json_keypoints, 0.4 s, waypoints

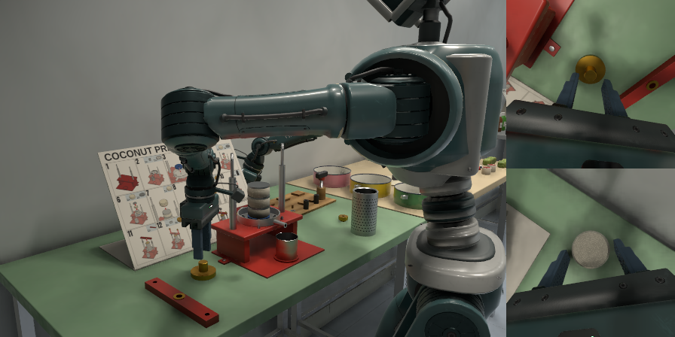R 631 -368 20, 40 18 -90, 42 -91 0, 73. L 468 118 64, 0 0 -100, -16 99 0, 38. Base. Camera -38 929 485, 41 -88 -24, -91 -42 0
{"right": {"points": [583.2, -390.1, 127.8, 611.6, -326.4, 19.7, 650.4, -410.4, 20.0]}, "left": {"points": [467.7, 117.7, 184.0, 463.0, 146.4, 64.0, 472.5, 89.1, 64.0]}, "base": [0.0, 0.0, 0.000]}

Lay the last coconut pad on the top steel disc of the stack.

{"right": {"points": [583.1, -389.9, 127.9, 615.5, -334.8, 19.9, 646.4, -401.6, 20.1]}, "base": [-0.1, 0.1, 0.000]}
